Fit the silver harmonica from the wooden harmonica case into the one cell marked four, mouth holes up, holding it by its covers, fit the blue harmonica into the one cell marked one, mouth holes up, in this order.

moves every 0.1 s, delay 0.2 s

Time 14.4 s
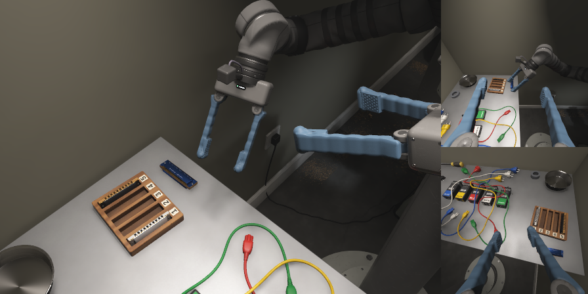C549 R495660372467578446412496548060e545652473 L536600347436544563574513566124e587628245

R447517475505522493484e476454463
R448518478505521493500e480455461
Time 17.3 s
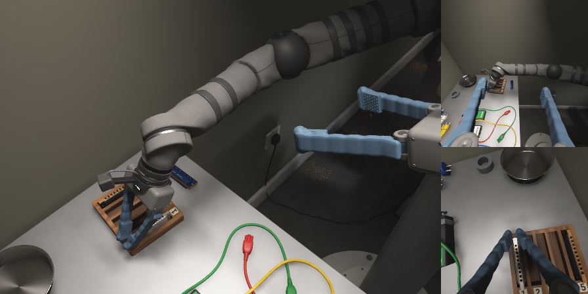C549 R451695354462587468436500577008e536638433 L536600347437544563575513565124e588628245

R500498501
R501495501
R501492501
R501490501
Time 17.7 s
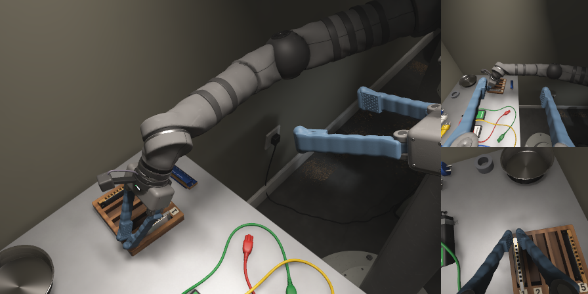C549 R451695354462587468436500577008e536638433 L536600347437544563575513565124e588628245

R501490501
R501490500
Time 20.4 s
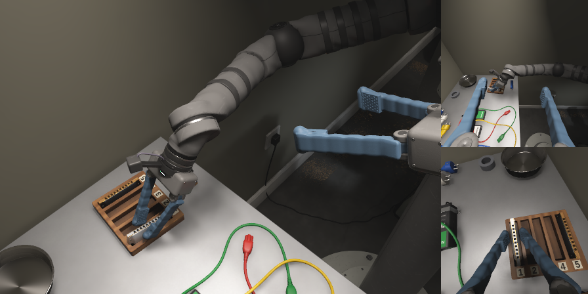C549 R459694361456582464436500577024e537645452 L536600347437544563575513565124e588628245

hold
hold
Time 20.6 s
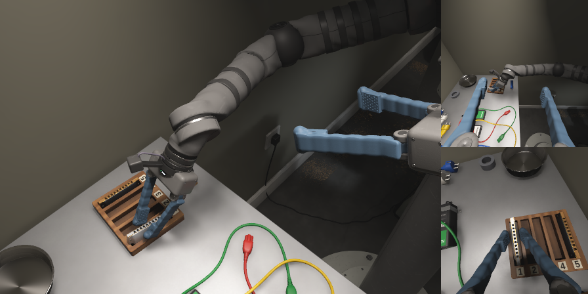C549 R459694361456582463436500577019e537645452 L536600347437544563575513565124e588628245

hold
R500499500500500500492
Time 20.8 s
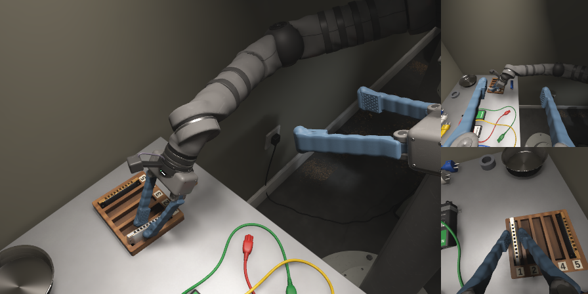C549 R459694361456582463436500577018e537645452 L536600347437544563575513565124e588628245

R500497500500500499500
R500494500501500498500
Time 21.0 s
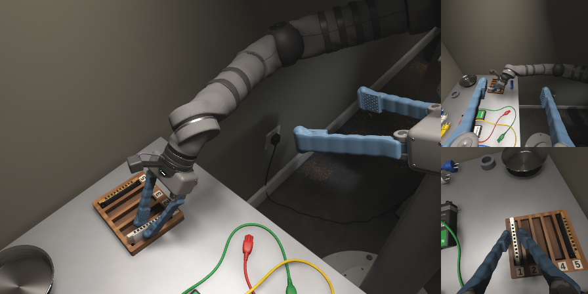C549 R459694361456582463436500577018e537645452 L536600347437544563575513565124e588628245

R500491500503500497500
R499489500504500495500
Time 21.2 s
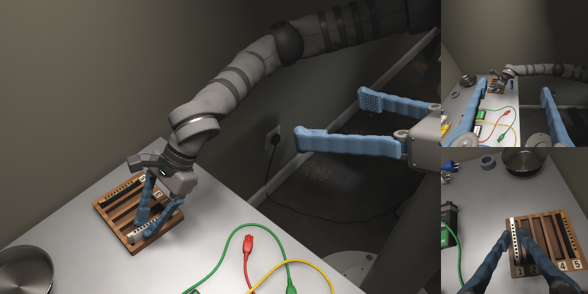C549 R459694361457582464436500577018e537644452 L536600347437544563575513565124e588628245

R496488505504500495500
R491488512
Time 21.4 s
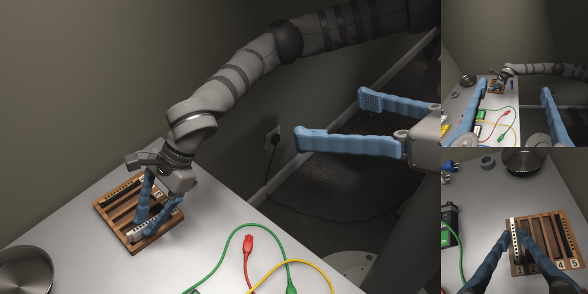C549 R459692361459584465436500577018e536642450 L536600347437544563574513565124e588628245

R483491522502500498500
R476493530
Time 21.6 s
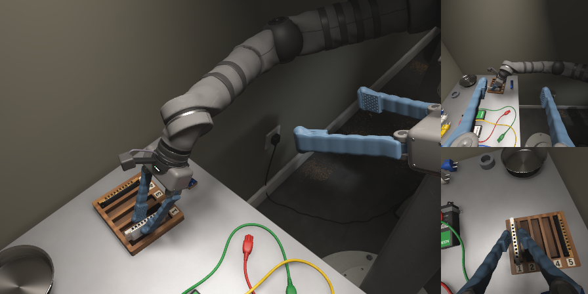C549 R458690362461586467436500577018e535639449 L536600347437544563574513565124e588628245

R472498534
R472501535
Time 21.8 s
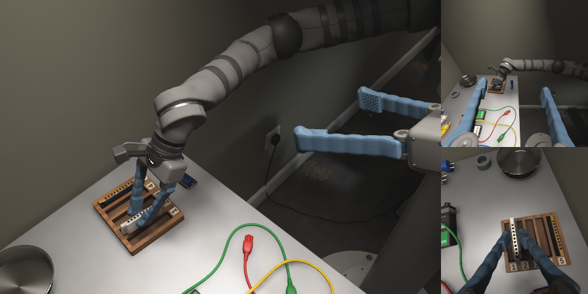C549 R454689367462587468436500577018e535637450 L536600347437544563574513565124e588628245

R477505528
R484507520
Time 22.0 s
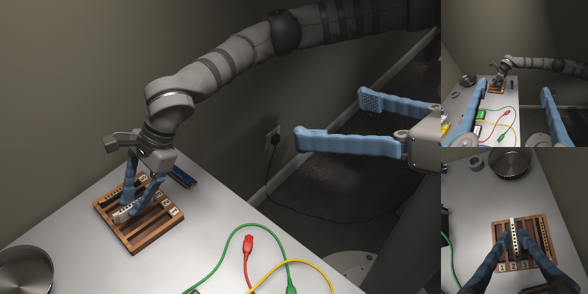C549 R448689375462587468436500577018e535636452 L536600347437544563574513565124e588628245

R491507511
hold
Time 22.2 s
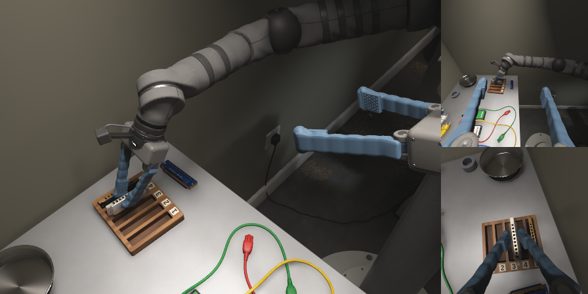C549 R446690378462587468436500577018e535636452 L536600347437544563574513565124e588628245

hold
hold
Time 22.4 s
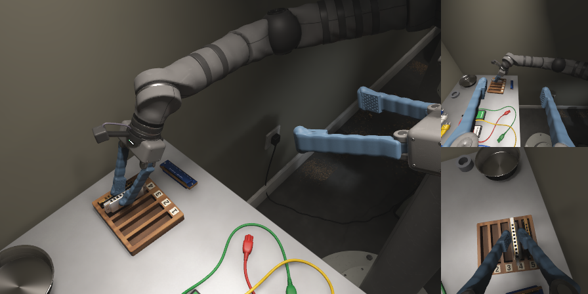C549 R445691379462587468436500577018e535637452 L536600347437544563574513565124e588628245

hold
R500501500
R500503501
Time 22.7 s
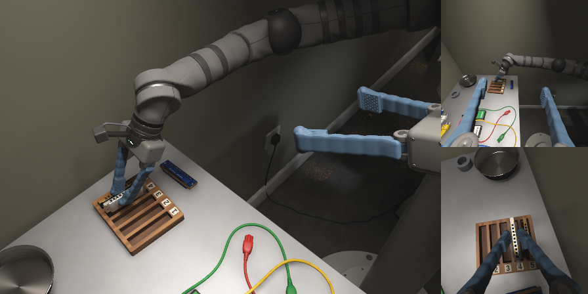C549 R445691379462587468436500577018e535637452 L536600347437544563574513565124e588628245

R500505501
R500505501
R501503501
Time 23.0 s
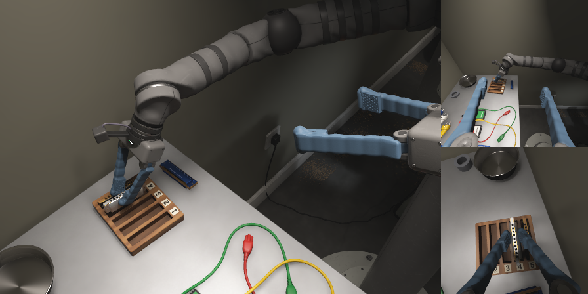C549 R445692379462587468436500577018e535637452 L536600347437544563575513565124e588628245

R501502501
R501502501501500499500
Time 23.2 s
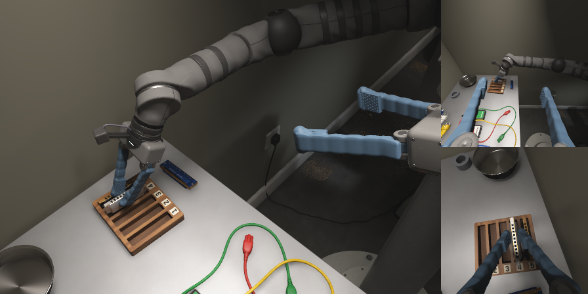C549 R445692379462587468436500577018e535638453 L536600347437544563575513565124e588628245

R501504500502500498500
R500505499503500497500
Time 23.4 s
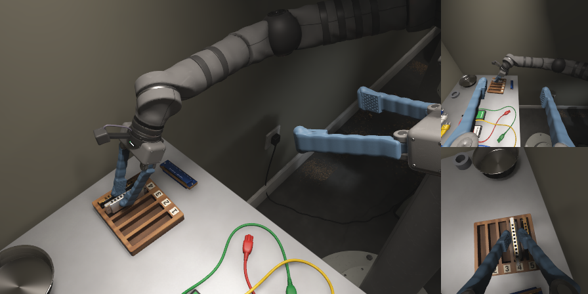C549 R445693379462587468436500577018e535638453 L536600347437544563575513565124e588628245

R500506499503500497500
R500505499502500497500
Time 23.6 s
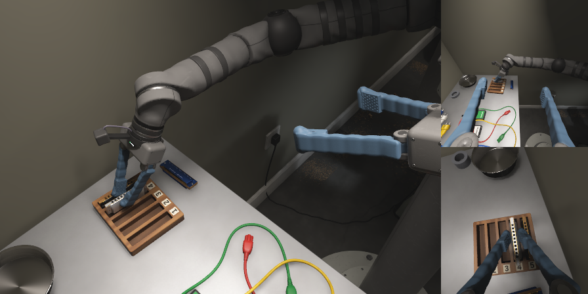C549 R446694379463588469436500577018e535637451 L536600347437544563574513565124e588628245

R500504500
hold
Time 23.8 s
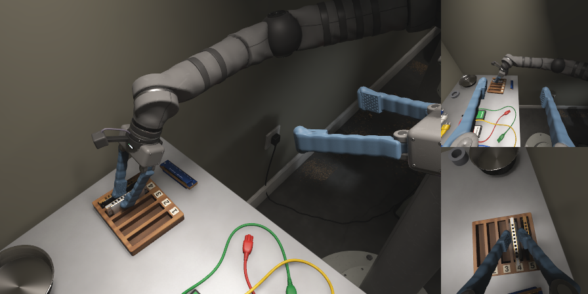C549 R445694379465589471436500577018e535636449 L536600347437544563574513565124e588628245

hold
R500501500500500500510
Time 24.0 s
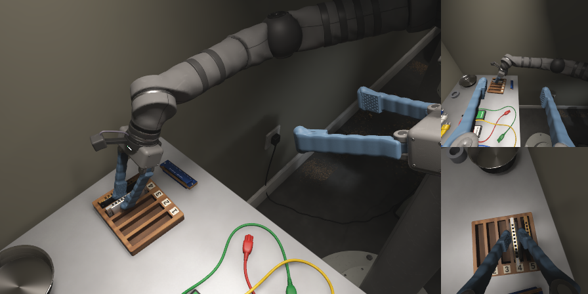C549 R445695379466589471436500577018e534636448 L536600347437544563574513565124e588628245

R500501500500500500503
hold
R500497500
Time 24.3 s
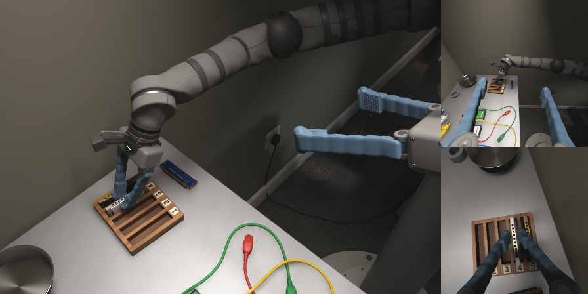C549 R446695379466589471436500577019e534636448 L536600347437544563575513565124e588628245

R500491500
R501483501
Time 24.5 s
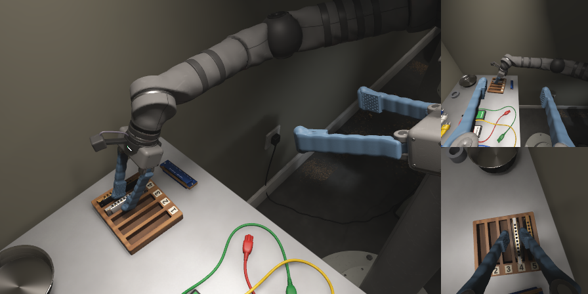C549 R446695379466589471436500577028e534636448 L536600347437544563575513565124e588628245

R503477502499500501515
R510474508497499503500
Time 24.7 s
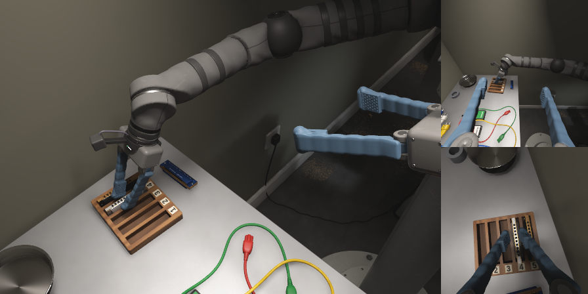C549 R445693379466589471436500577021e534635449 L536600347437544563575513565124e588628245

R519472516494497506540
R531476525491496509540
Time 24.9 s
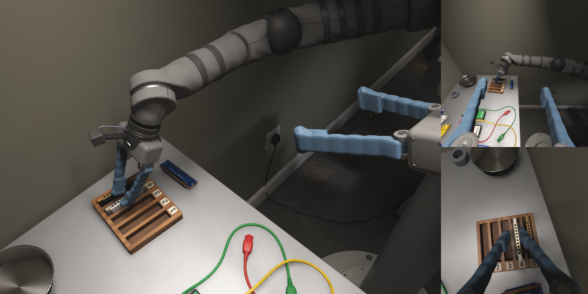C549 R447688380464589470436500577021e534634452 L536600347437544563575513565124e588628245

R540483533490495510540
R546494537490495510540
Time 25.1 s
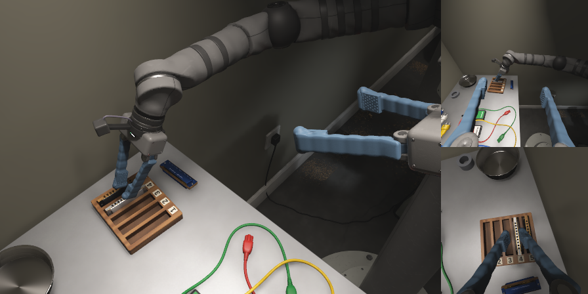C549 R450685382462586467435500576037e536635464 L536600347437544564575513565124e588628245

R548503538490495509540e542532574
R545512534490495509536
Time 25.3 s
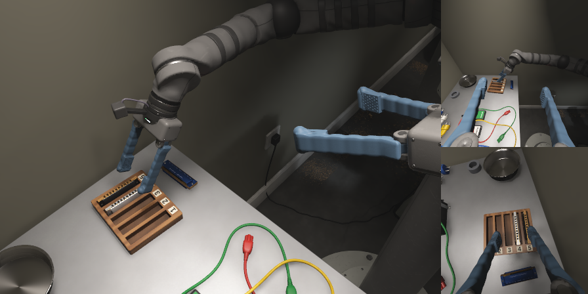C549 R459682389456580460432500573082e541640478 L536600347437544564575513565124e588628245

R539519530489495509500
R528522521490496509500
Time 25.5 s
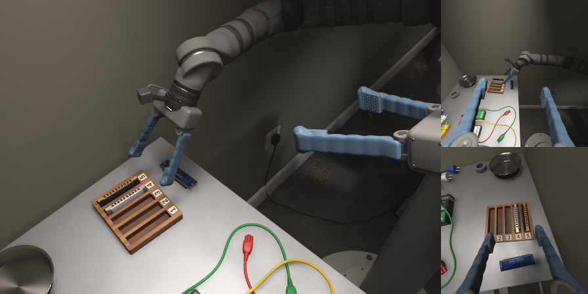C549 R465682394454577456431500572112e549645490 L536600347437544564575513565124e588628245

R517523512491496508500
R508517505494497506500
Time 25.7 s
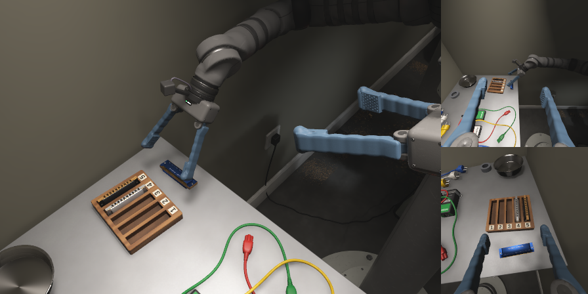C549 R472686399451571450429500570118e557651498 L536600347437544564575513565124e588628245

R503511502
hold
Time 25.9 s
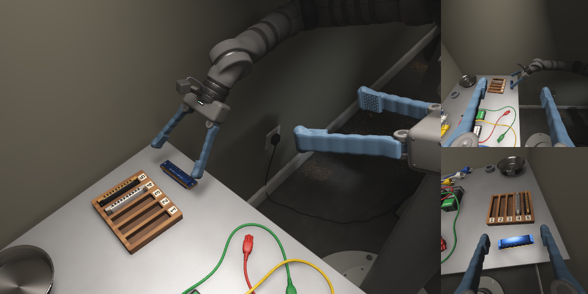C549 R474690401448566445427500569118e562654501 L536600347437544564575513565124e588628245

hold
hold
